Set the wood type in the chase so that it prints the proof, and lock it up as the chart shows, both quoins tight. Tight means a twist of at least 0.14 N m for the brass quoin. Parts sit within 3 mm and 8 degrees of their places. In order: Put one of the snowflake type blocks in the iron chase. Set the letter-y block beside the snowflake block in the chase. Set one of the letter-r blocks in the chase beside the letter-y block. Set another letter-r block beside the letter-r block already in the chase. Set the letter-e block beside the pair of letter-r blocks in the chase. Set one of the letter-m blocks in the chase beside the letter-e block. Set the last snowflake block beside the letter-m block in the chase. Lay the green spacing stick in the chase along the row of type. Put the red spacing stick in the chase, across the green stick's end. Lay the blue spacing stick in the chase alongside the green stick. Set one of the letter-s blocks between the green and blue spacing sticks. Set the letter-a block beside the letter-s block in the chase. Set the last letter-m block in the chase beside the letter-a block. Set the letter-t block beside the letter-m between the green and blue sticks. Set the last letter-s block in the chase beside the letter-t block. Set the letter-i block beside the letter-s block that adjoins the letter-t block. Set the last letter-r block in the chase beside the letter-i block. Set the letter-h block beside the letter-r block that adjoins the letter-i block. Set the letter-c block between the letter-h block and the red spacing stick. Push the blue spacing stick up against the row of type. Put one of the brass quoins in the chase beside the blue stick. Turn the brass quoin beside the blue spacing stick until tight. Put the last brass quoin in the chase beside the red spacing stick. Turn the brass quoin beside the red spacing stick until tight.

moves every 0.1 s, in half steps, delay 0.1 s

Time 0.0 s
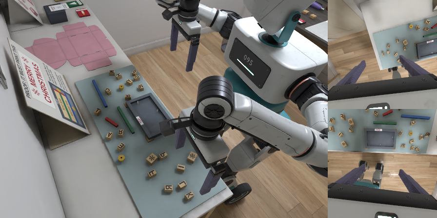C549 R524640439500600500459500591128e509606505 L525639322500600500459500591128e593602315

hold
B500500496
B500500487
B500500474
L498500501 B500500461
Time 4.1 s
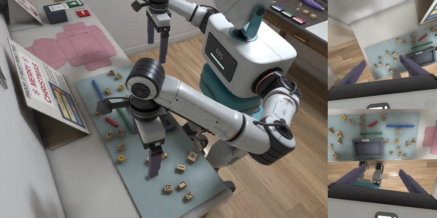C549 R500640450500600500465500594128e488606516 L494639333500600500465500594128e562602321

L498500501 B500500536
B500500525
R500500503 L497500502 B500500512
hold
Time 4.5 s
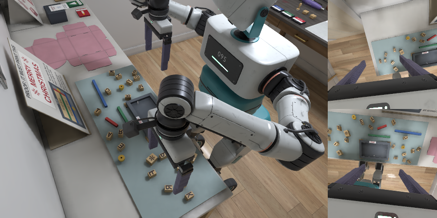C549 R500640438500600500454500589128e480606503 L508639322500600500454500589128e576602319

hold
hold
hold
R495508504500512500460e504492515 L507512509500496500460e512498496
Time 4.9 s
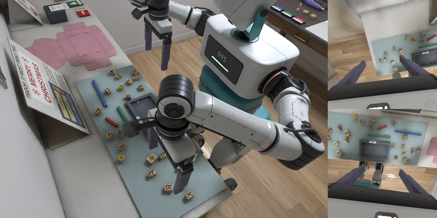C549 R500640439500600500454500589128e480606503 L508639322500600500454500589128e576602319

R489518512500528500460e511484532 L515526522500492500460e527496489
R481534521500550500460e521476555 L528546539500486500460e542496482
R472548530500572500500e525480567 L541568554500478500500e548508477
R466558535500586500460e520504563 L550584565500474500460e547524475
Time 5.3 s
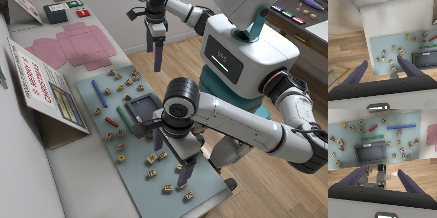C549 R496645442500600500481500598107e482603510 L512647328500600499446501584100e582601316

R463564537500592500460e514522556 L552590571503472500460e540532476
R462566538500596500460e512530554 L553592573503472500460e533532481
R462564538498596501500e514530550 L556592573502470499500e524528486
R462564538498596501500e515532547 L557592575502470499500e514534489
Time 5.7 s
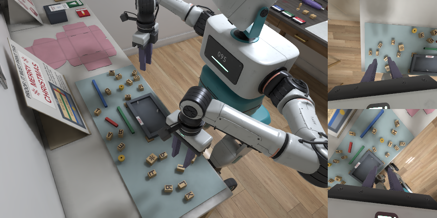C549 R488660450501600500550500586040e486606522 L524667344500600499430500571040e591607312

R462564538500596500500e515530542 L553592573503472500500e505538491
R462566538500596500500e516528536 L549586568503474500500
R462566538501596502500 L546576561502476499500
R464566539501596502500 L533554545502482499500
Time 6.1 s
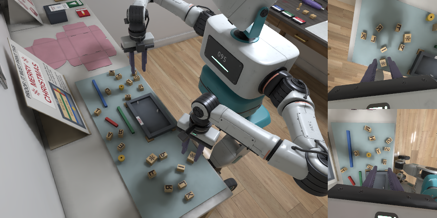C549 R480674459501600500595500530040e489613532 L535686359500600499416500555040e592614310

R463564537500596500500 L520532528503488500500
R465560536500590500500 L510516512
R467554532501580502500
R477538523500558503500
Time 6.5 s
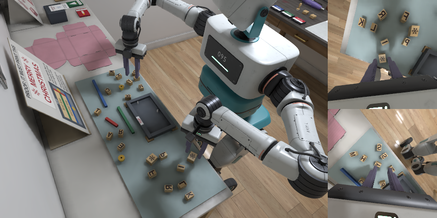C549 R472688467501600500592499461040e493620538 L539693365500600500412500548040e590617310

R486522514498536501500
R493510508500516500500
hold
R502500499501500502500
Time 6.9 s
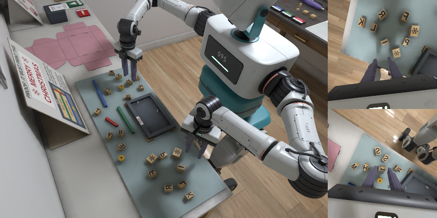C549 R469693470501600500580499440040e494622540 L539693364500600500412500548040e591617309

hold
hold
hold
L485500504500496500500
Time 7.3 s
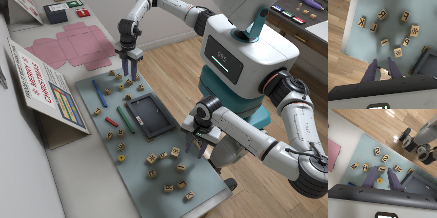C549 R469693470500600500580500440040e494622540 L539693364500600500412500548040e591617309

L469500509500492500500
L448500516499488498500
L435498518500486500500
L444500517500488500500
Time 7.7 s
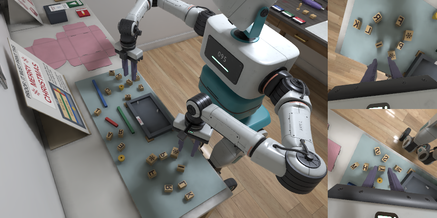C549 R469693469500600500580500440040e494622540 L531693367500600500409500542040e584617312

L462500510500490500500
L481500505
hold
hold
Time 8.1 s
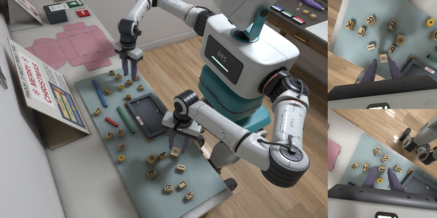C549 R469693469500600500580500440040e494622540 L524693369501600500407501536040e575617315

hold
L497500500
L496502501
L494504502
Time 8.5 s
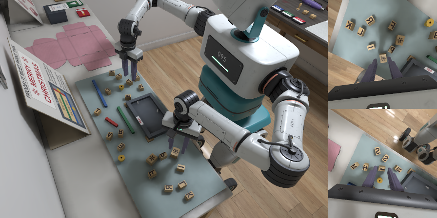C549 R469693469500600500580500440040e494622540 L523693369500600500407500537040e575617315

L494506502
L498512501
L500520500
L500524500
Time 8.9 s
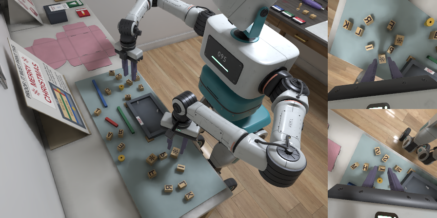C549 R469693470500600500580500440040e494622540 L523694369500600500407500537040e574618316

L500522500
L500516500
L500510500
L500506500
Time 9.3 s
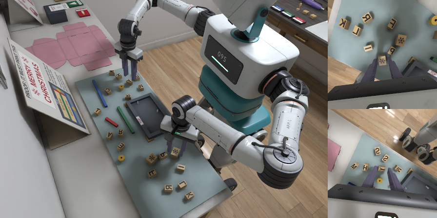C549 R469693469500600500580500440040e494622540 L523699369500600500407500537040e574620316

hold
hold
L500500500500500500484
hold
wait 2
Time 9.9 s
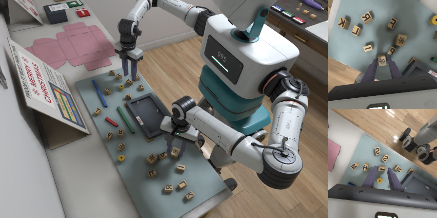C549 R469693469500600500580500440040e494622540 L523700369500600500407500537040e574620316

hold
hold
L500500500500500500496
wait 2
L500486500e501484502
L500472500
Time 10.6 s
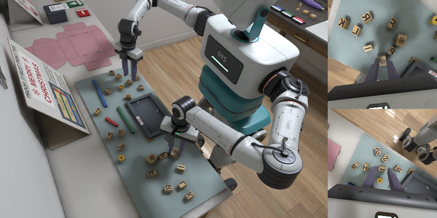C549 R469693469500600500580500440040e494622540 L523699369500600500407500537027e574620316

L497458502500496500500
L492454509500490500500
L474466528500474500500
L458484547500456500500
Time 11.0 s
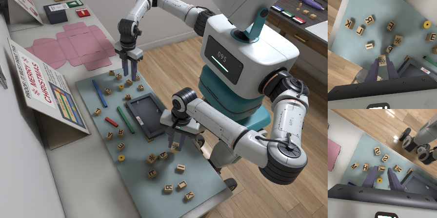C549 R469693469500600500580500440040e494622540 L521690371500600500405500531027e574615316

L438494567500436500500
L427498581501424502500
L428500583500424503500
L435502572500430503500e435490572
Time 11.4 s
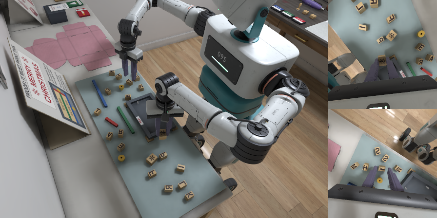C549 R469693469500600500580500440040e494622540 L507689386501600500402501481027e558613328

L452502552501450502500
L471502531501470502500
L487506513501486502500
L497508502500496503500
